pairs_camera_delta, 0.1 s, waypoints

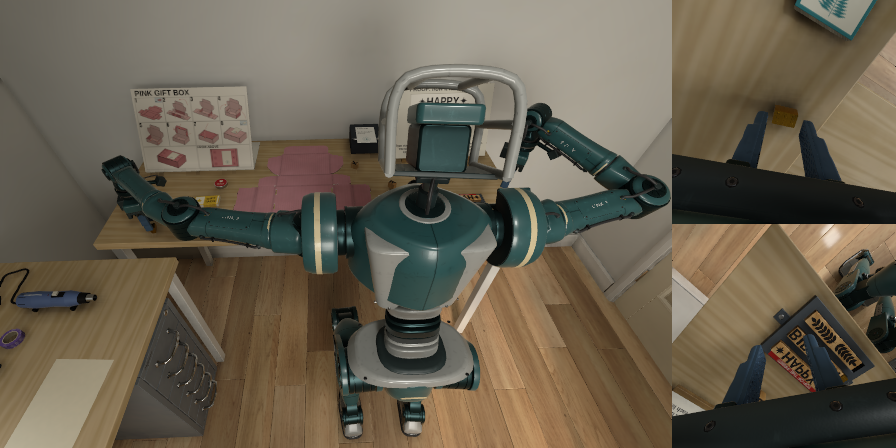R 526 -138 1031, 1 68 73, -47 65 -60, 42. L -596 -5 1063, 0 70 72, 32 68 -66, 35. Base. Camera 801, -1 -69 -72

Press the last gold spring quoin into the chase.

R: position x=+0 y=+0 z=+0 rotation rx=+0.1 ry=-0.1 rz=-0.2 | L: position x=+0 y=+6 z=+6 rotation rx=+0.1 ry=+0.1 rz=+0.1 | base forward=+0 left=+0 turn_left=+0.0
